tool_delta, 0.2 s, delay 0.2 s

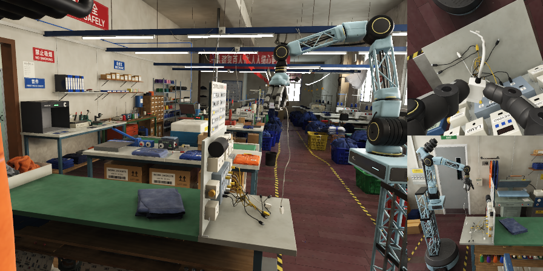R 415 73 1571, 4 100 -4, -66 0 -75, 16, tips 0 -19 175, 30 95 176, 0 20 176, -30 107 171. Base. Camera 702, 0 15 99, 100 -3 0

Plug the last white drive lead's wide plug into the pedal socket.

R499537504500490439485t500521491i500499500m500469485r500501499 B500500500
